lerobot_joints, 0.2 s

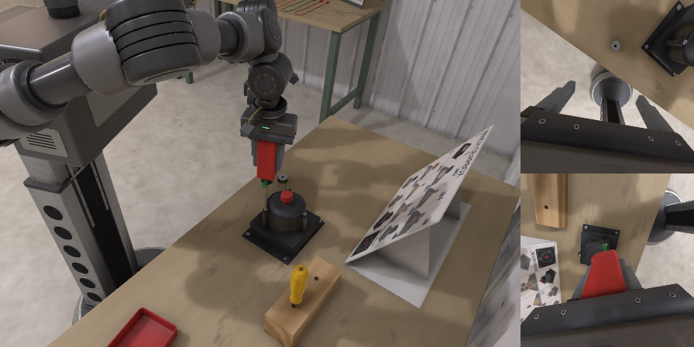R joints 118 5 -112 94 -68 26 89, 514 -51 1091, 0 0 -100, -100 0 0, 42. L joints 122 27 -125 127 -56 11 4, 431 196 1035, 1 -5 -100, 0 -100 5, 110. Torso joints 778. Base. Camera 662 -694 1616, -19 74 -65, 97 26 2
{"right_j1.pos": 118.0, "right_j2.pos": 5.0, "right_j3.pos": -112.4, "right_j4.pos": 94.2, "right_j5.pos": -68.0, "right_j6.pos": 26.4, "right_j7.pos": 89.0, "right_grip.pos": 38, "left_j1.pos": 121.7, "left_j2.pos": 27.5, "left_j3.pos": -125.0, "left_j4.pos": 126.8, "left_j5.pos": -55.7, "left_j6.pos": 11.1, "left_j7.pos": 4.2, "left_grip.pos": 100, "t1.pos": 778.0, "forward.pos": 0.0, "left.pos": 0.0, "turn_left.pos": 0.0}

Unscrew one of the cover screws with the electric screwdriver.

{"right_j1.pos": 117.1, "right_j2.pos": 4.7, "right_j3.pos": -113.0, "right_j4.pos": 93.8, "right_j5.pos": -67.7, "right_j6.pos": 25.9, "right_j7.pos": 88.7, "right_grip.pos": 29, "left_j1.pos": 121.8, "left_j2.pos": 25.7, "left_j3.pos": -125.2, "left_j4.pos": 126.4, "left_j5.pos": -57.7, "left_j6.pos": 11.8, "left_j7.pos": 5.0, "left_grip.pos": 100, "t1.pos": 777.6, "forward.pos": 0.0, "left.pos": 0.0, "turn_left.pos": 0.0}
